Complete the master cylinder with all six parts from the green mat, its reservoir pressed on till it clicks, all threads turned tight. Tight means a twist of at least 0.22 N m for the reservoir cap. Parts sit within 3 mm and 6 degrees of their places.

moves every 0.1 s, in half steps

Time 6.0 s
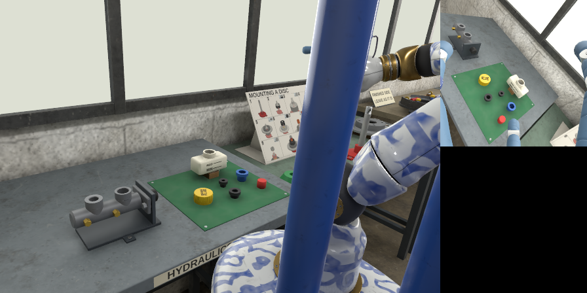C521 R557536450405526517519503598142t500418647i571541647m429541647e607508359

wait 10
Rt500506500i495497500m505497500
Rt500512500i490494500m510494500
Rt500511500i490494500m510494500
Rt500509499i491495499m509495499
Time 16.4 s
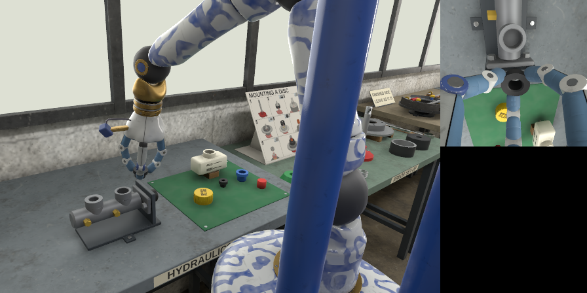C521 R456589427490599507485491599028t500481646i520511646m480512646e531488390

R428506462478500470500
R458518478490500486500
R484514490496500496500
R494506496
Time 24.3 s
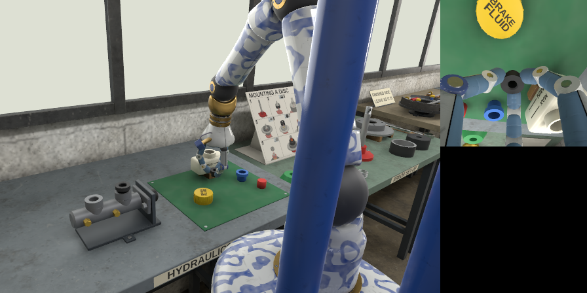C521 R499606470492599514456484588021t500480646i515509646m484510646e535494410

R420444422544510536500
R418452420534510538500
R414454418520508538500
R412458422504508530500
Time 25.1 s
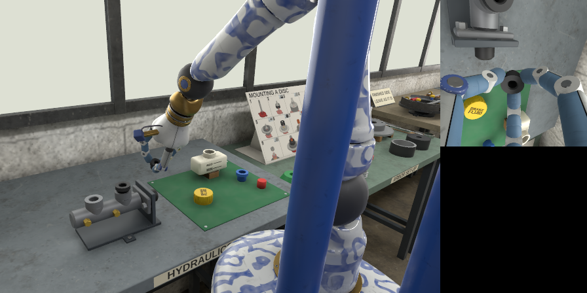C521 R463588437461588528481462591021t500480646i515509646m484510646e542485383

R404476420474508500500
R402482422466508478500
R404490426462508458500
R408504430466508450500
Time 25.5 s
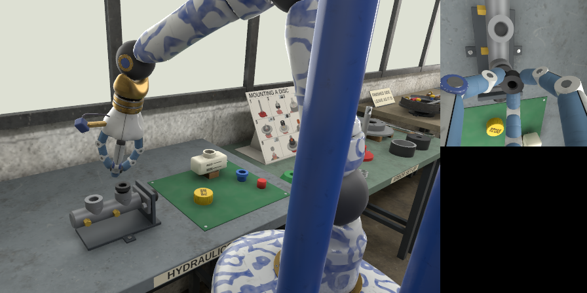C521 R444585420481598509483488598021t500480646i515509645m483509646e529488389

R420520438474508454500
R448530458484506470500
R474532478494502486500
R492520492498500496500
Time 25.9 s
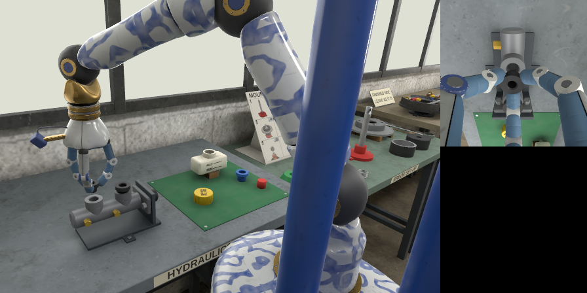C521 R435591412500600500485500599021t500480646i515509645m483509646e509498396

Ri481489488
hold
hold
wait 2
R502502502
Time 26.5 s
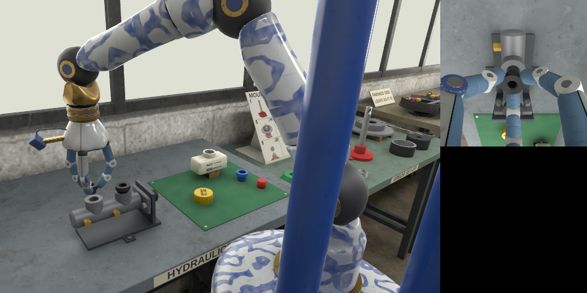C521 R435592412500600500485500599021t500480646i515509645m483509646e509499396

R502506502
R502510502
R502510502
R502510504
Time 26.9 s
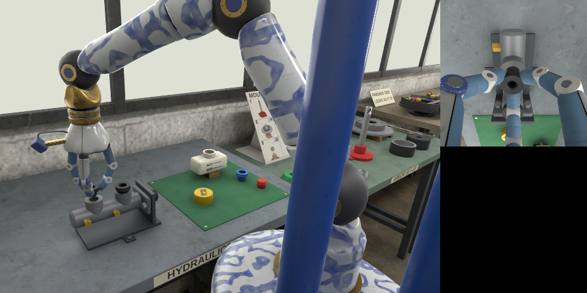C521 R435593413500600500485500599021t500480646i515509645m483509646e508499396

R502510504i482488489m521485486
R502512502
R502510500
R502510500
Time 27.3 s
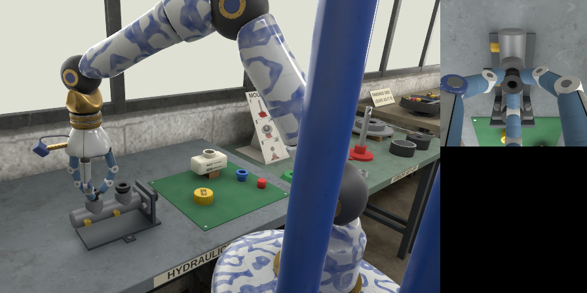C521 R435596413500600500485500599021t500480646i515508646m483509646e508500397

R500510500
R500512500
R500516500
R502518500
